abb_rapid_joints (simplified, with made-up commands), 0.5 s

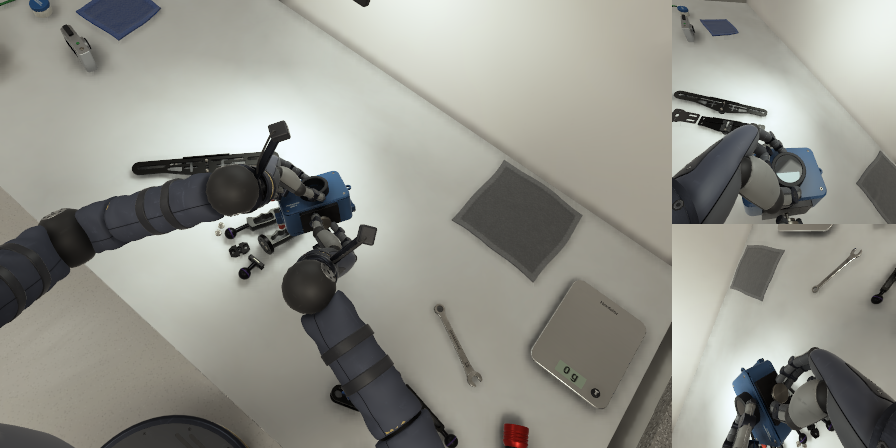R joints 71 22 -79 99 -139 72 -2, 614 43 202, 51 76 -40, 31 -60 -74, 25, tips 15 27 125, 24 67 125, 6 66 126, -10 40 66, -21 39 59. L joints 49 21 -41 100 19 -95 131, 653 108 214, 52 -56 -64, -36 -83 42, 31, tips 15 -15 124, 16 -78 125, 6 -45 62, -10 -43 56, -22 -42 51. Torso joints 722. Camera 278 -169 1019, 39 22 -90, 63 -77 8
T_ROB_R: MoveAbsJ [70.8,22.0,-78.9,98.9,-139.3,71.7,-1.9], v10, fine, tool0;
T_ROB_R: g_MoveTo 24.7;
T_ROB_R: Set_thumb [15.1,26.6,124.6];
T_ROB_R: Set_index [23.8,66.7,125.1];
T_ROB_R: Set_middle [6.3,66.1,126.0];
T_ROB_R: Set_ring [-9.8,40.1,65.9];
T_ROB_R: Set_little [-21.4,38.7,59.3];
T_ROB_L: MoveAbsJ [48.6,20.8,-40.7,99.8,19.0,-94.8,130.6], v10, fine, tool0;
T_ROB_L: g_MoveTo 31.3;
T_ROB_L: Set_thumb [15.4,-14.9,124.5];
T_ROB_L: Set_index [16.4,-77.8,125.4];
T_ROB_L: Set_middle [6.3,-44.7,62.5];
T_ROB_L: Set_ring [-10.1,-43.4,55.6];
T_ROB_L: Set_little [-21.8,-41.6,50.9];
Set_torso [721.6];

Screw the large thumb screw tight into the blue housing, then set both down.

T_ROB_R: MoveAbsJ [70.7,22.1,-78.1,98.7,-137.8,71.7,-1.7], v10, fine, tool0;
T_ROB_R: g_MoveTo 8.7;
T_ROB_R: Set_thumb [15.8,32.8,123.6];
T_ROB_R: Set_index [23.8,64.1,125.4];
T_ROB_R: Set_middle [6.3,62.4,124.2];
T_ROB_R: Set_ring [-9.8,40.1,62.9];
T_ROB_R: Set_little [-21.4,39.7,57.3];
T_ROB_L: MoveAbsJ [48.6,20.8,-40.6,100.0,19.2,-95.0,130.6], v10, fine, tool0;
T_ROB_L: g_MoveTo 16.1;
T_ROB_L: Set_thumb [20.5,-51.0,114.4];
T_ROB_L: Set_index [19.0,-43.1,114.5];
T_ROB_L: Set_middle [6.3,-44.7,62.4];
T_ROB_L: Set_ring [-10.2,-43.7,55.4];
T_ROB_L: Set_little [-21.4,-41.5,50.9];
